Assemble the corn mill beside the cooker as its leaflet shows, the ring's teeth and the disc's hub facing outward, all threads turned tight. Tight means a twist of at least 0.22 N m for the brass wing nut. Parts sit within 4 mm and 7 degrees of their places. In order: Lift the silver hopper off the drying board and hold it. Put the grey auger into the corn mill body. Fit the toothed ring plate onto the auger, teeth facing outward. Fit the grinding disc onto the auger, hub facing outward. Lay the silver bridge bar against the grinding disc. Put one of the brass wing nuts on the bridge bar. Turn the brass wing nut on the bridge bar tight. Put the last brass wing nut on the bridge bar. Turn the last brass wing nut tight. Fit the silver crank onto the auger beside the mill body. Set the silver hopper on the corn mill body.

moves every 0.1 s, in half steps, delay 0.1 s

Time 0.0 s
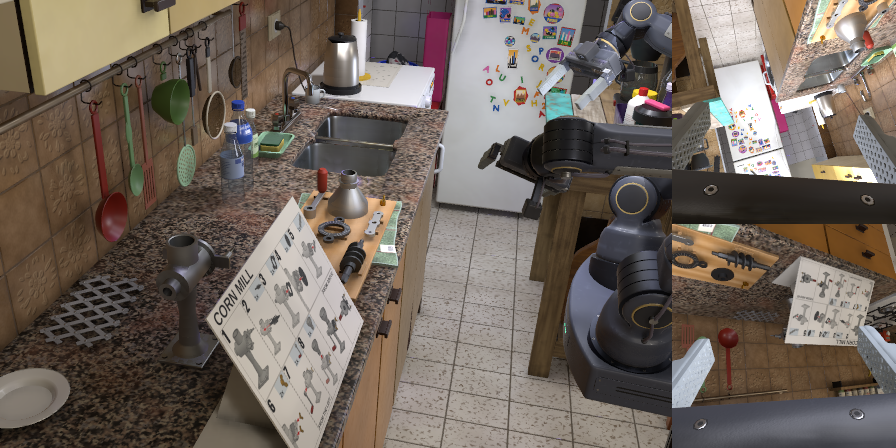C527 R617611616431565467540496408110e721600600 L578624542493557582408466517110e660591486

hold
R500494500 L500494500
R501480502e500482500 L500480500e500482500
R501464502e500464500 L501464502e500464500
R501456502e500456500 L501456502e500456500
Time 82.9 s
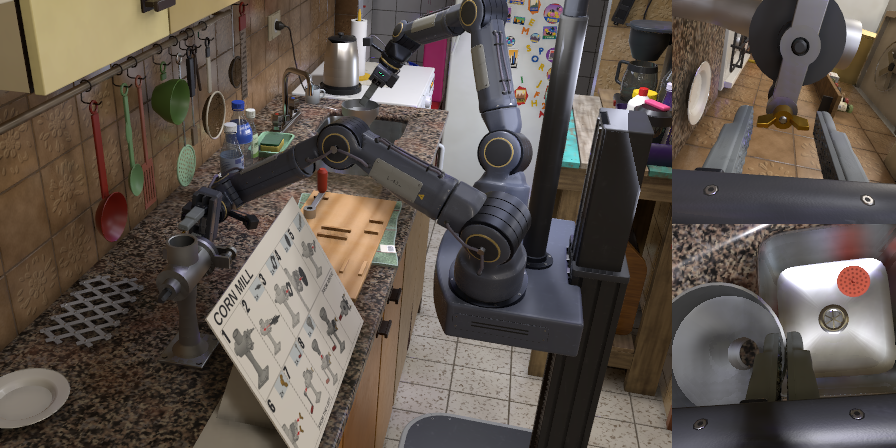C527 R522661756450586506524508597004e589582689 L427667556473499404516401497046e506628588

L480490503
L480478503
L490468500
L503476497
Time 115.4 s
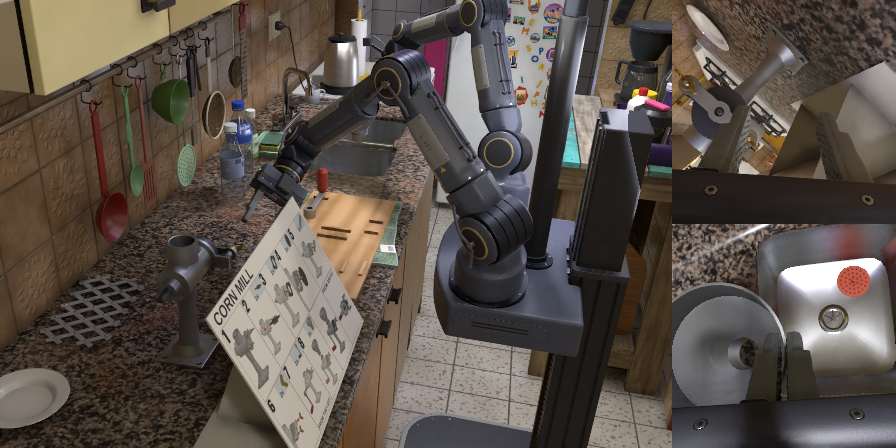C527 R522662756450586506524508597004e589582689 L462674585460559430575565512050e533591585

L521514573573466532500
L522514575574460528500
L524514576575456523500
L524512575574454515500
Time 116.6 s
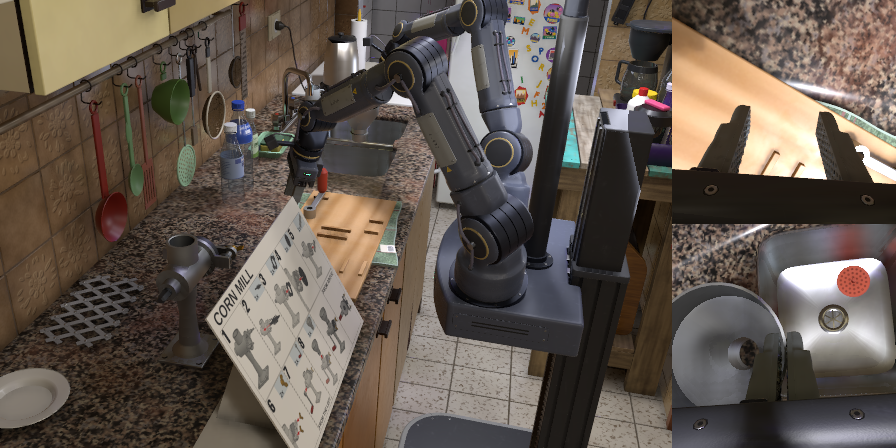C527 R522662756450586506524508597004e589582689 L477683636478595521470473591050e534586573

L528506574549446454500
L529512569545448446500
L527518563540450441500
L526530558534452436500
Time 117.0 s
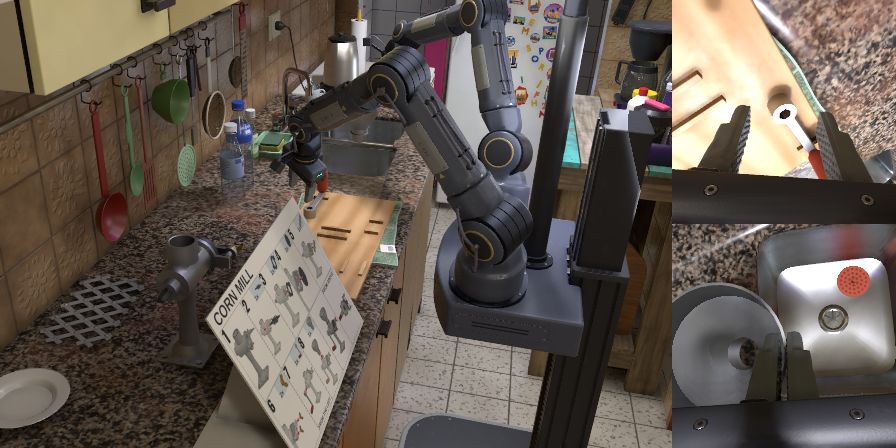C527 R522662756450586506524508597004e589582689 L483685652498588548426466558050e524593571

L525536552532458437500
L520532541524466447500
L512520526516478463500
L509510512509488479500
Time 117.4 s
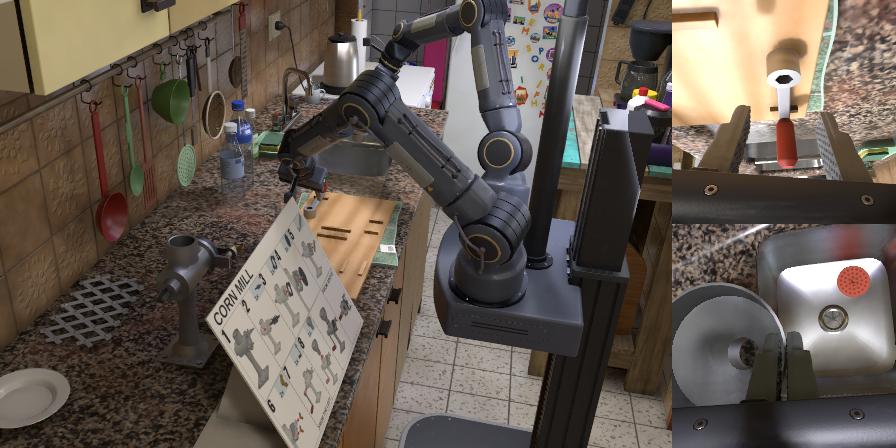C527 R522662756450586506524508597004e589582689 L487692663516573567404496527050e513603570

hold
hold
hold
L502506500
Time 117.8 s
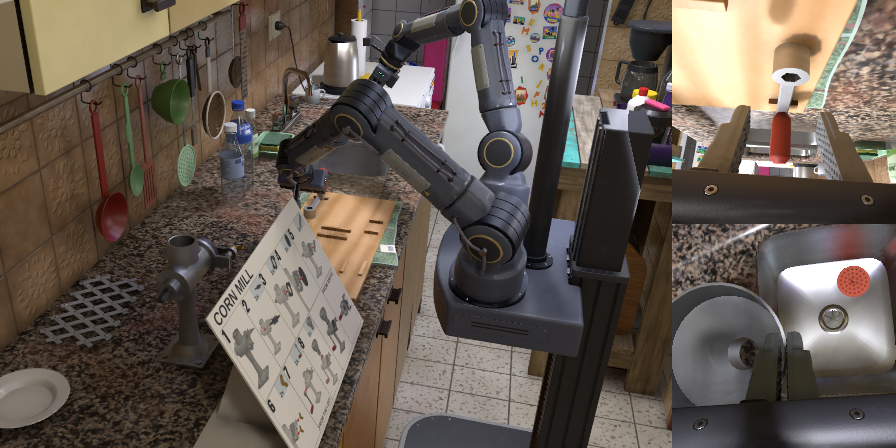C527 R522662756450586506524508597004e589582689 L487692664517571569403499525050e512605570

L501512504502502500500
L501522506
L500530508
L500536508500500498500
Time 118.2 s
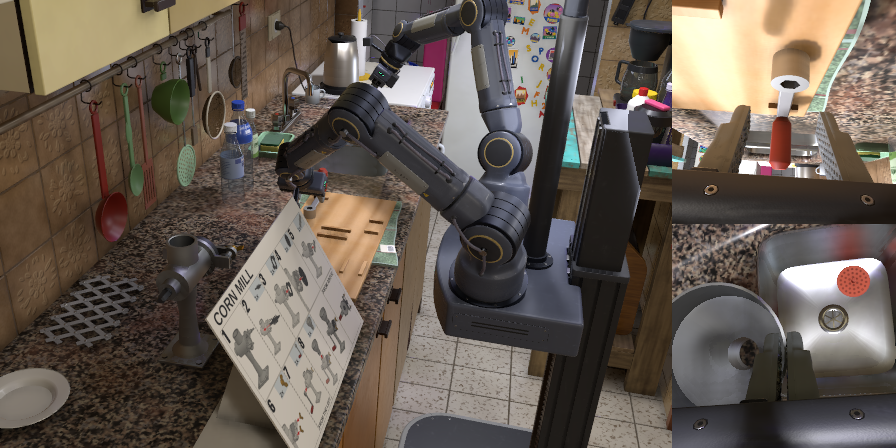C527 R522662756450586506524508597004e589582689 L487697665518570569403499526050e510608571

L499536506
L501532504
L502526501
L502518500
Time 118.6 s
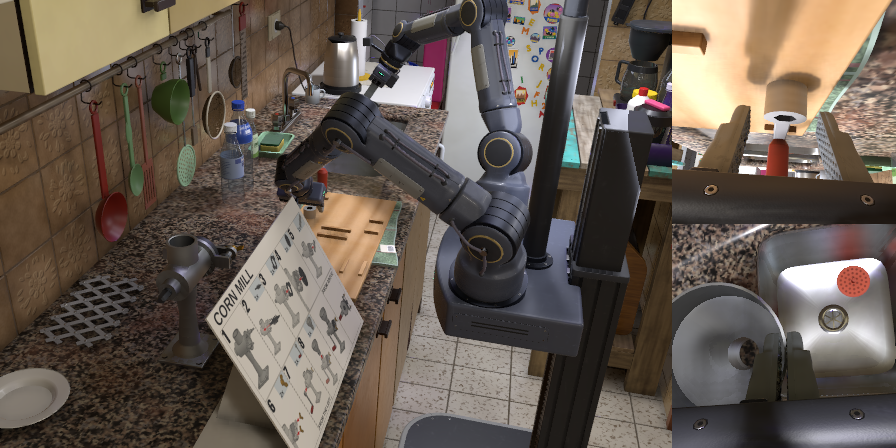C527 R522662756450586506524508597004e589582689 L487704667518570569403500526050e507613574

L502510500
hold
L501500498
hold
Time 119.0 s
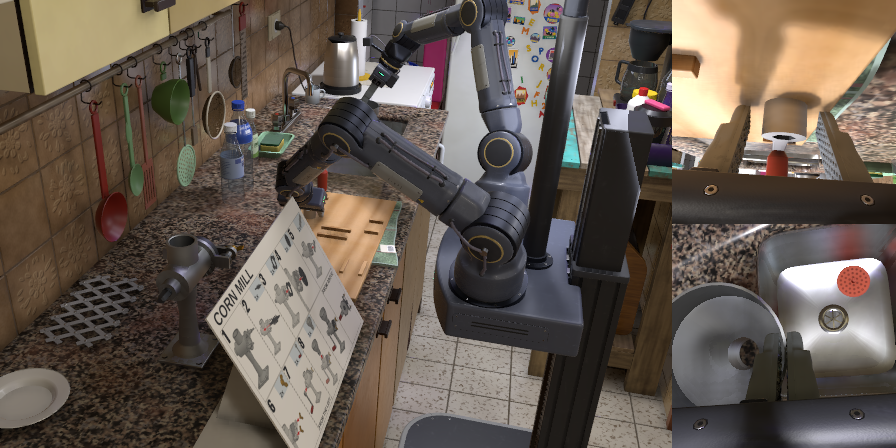C527 R522662756450586506524508597004e589582689 L487706667518570569403500526050e507615574

hold
L501498498500500500469
hold
hold
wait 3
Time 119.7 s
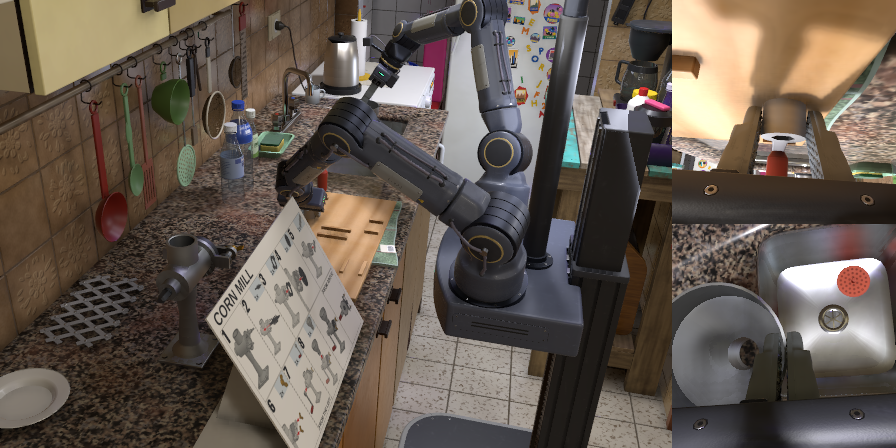C527 R522662756450586506524508597004e589582689 L487706667518570569403500526033e507615574

L501494498
L501486498
L501466496
L500444490
L497422478e520460471
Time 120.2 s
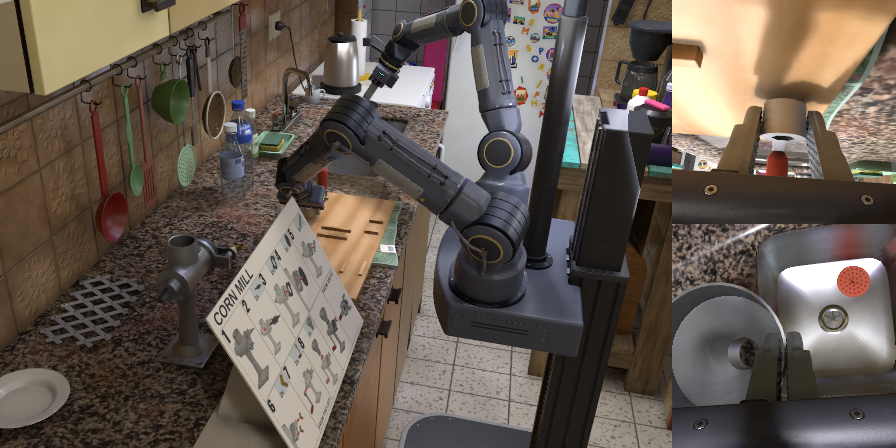C527 R522662756450586506524508597004e589582689 L487702667518571568403500526033e509610573

L494406465
L490396447
L485404429
L480412414
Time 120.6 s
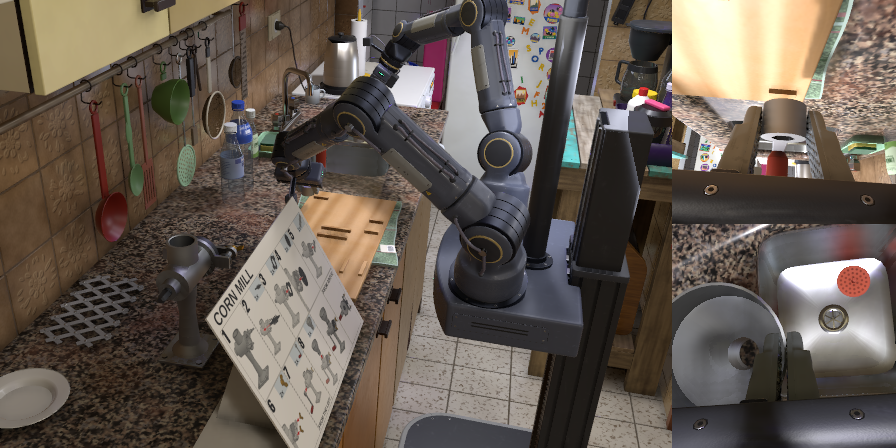C527 R522661756450586506524508597004e589582689 L485682658518571568403500526033e516598563

L476420401
L475424395
L475426393
L475426395
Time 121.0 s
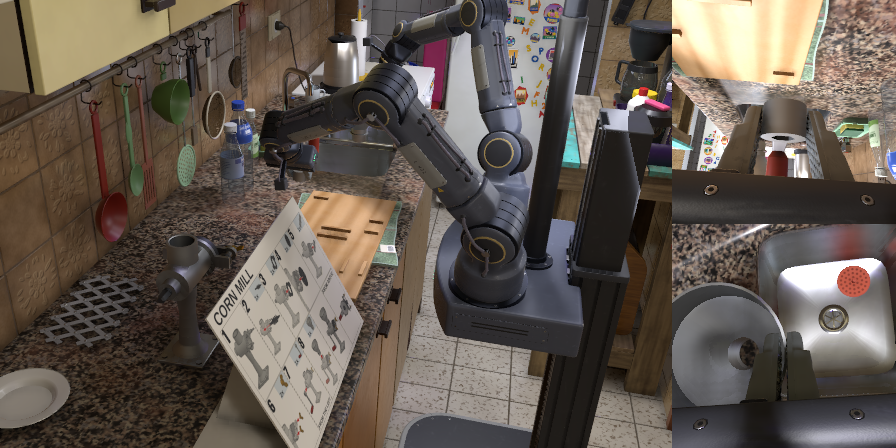C527 R522662756450586506524508597004e589582689 L480665637518571568403500526033e525590548

L475428395
L475426393
L475428395
L477428403
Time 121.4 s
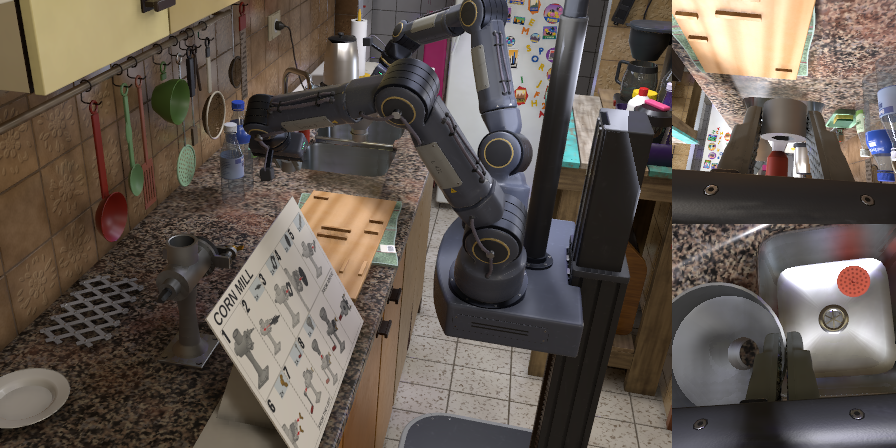C527 R522661756450586506524508597004e589582689 L475650615518571568403500526033e532586539

L481428418
L487438444
L493456471
L499474488
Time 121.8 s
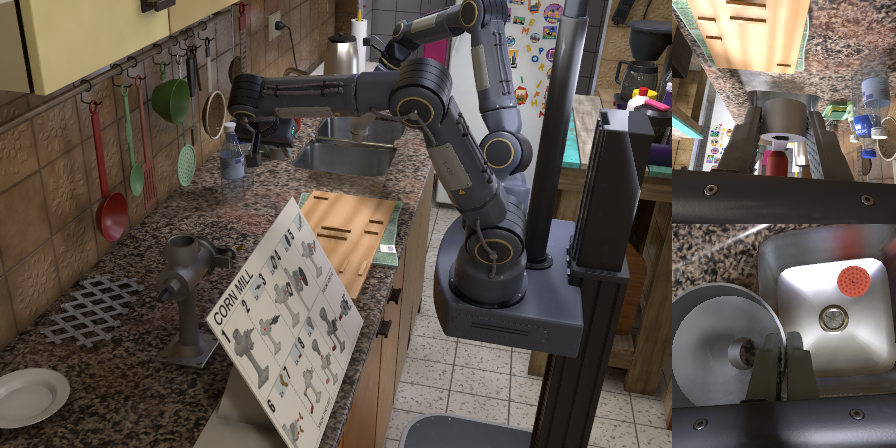C527 R522661756450586506524508597004e589582689 L471636600518571568403500526033e535585535

hold
hold
hold
B500502500
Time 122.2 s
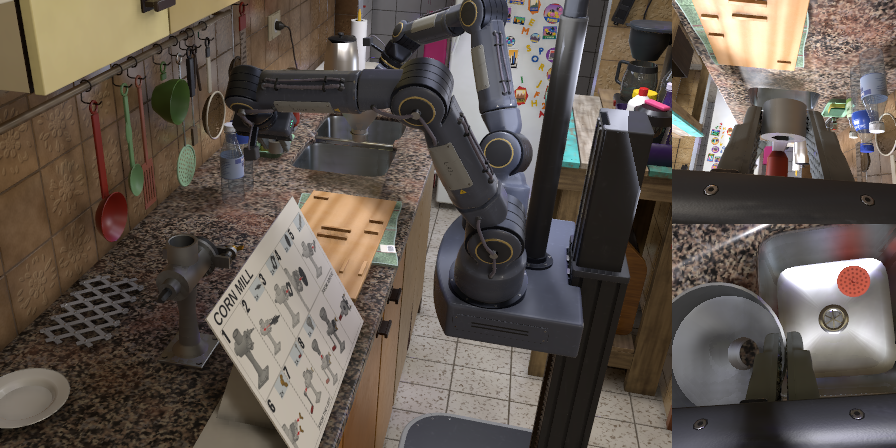C527 R522661756450586506524508597004e589582689 L471635600518571568403500526033e535585535

B500510500
B499520500
B499530500
B498540500
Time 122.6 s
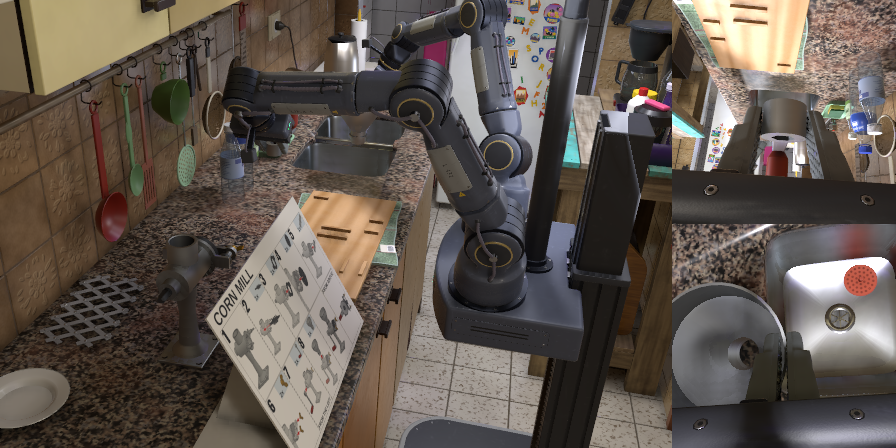C527 R520662748450586506524508597004e587582682 L469635592518571568403500526033e533585528

B498549500
B498555501
L501496498 B498560501
L502496501502500500500 B498565500
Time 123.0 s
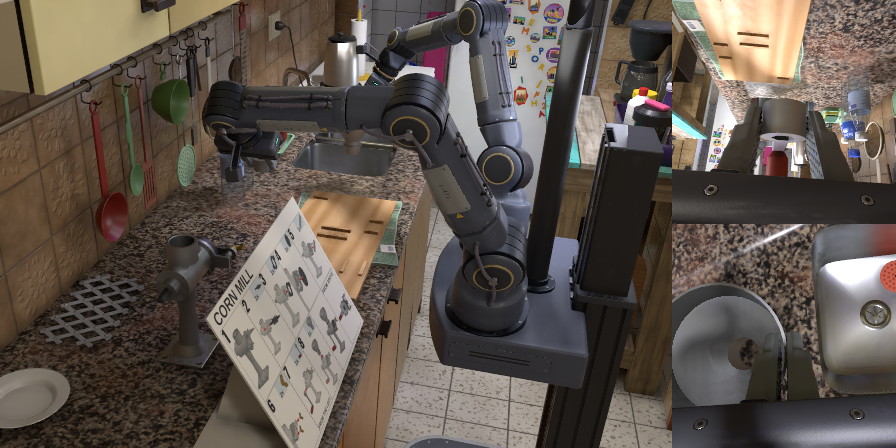C527 R515662726450586505524508597004e582582659 L464635569518571568403500526033e528585505

B498567500
B497569500
B497568500
B498564501
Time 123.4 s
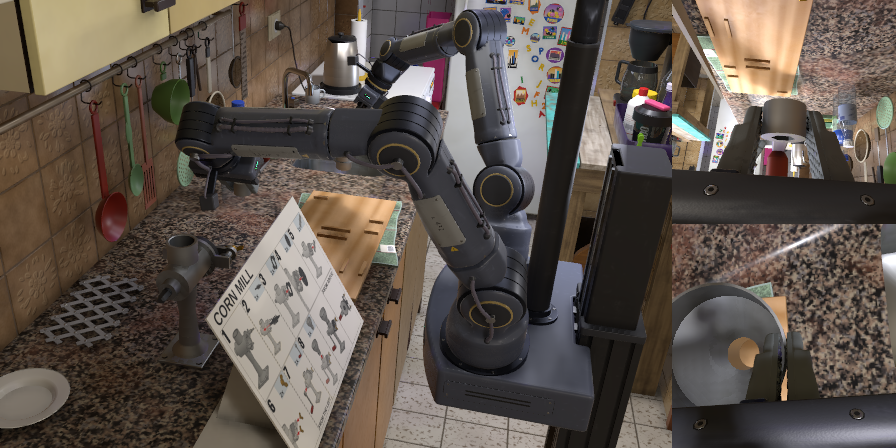C527 R508661696450586506524508597004e576582631 L458635540518570569403500526033e522585477

B498559501
B498553500
B498546500
B499538500
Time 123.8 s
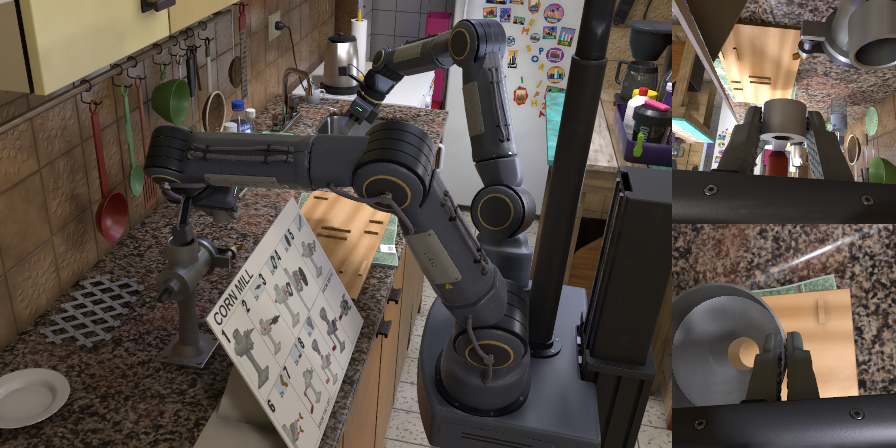C527 R503661674450586506524507597004e570582608 L452635518518570569403500526033e517585454

B499528500
B499518500
B500508500
hold
